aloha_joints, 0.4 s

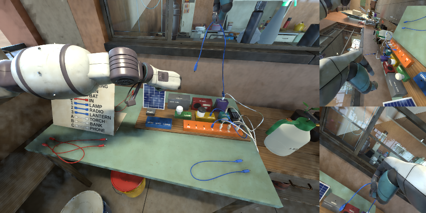R joints 137 43 -75 106 61 -87 61, 786 -123 538, 29 -1 -96, 96 0 29, 0, tips 24 48 134, 28 64 135, 9 55 80. L joints 119 53 -87 129 51 -43 -5, 688 29 297, 72 -4 -69, -7 99 -13, 11, tips 21 -36 153, 23 -80 155, 9 -55 93. Torso joints 407. Base. Camera 230 11 586, 74 10 -66, 14 -99 0
[2.084, 0.933, -1.510, 2.257, 0.883, -0.743, -0.091, 0.10, 0.021, -0.036, 0.153, 0.023, -0.080, 0.155, 0.009, -0.055, 0.093, 2.384, 0.747, -1.309, 1.855, 1.070, -1.518, 1.057, 0.00, 0.024, 0.048, 0.134, 0.028, 0.064, 0.135, 0.009, 0.055, 0.080, 0.407, 0.000, 0.000, 0.000]

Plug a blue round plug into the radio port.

[2.060, 0.679, -1.511, 2.101, 0.747, -0.836, 0.034, 0.09, 0.021, -0.036, 0.153, 0.023, -0.080, 0.155, 0.009, -0.055, 0.093, 2.355, 0.738, -1.333, 1.693, 1.047, -1.401, 0.940, 0.00, 0.025, 0.052, 0.132, 0.029, 0.060, 0.133, 0.009, 0.055, 0.080, 0.407, 0.000, 0.000, 0.000]
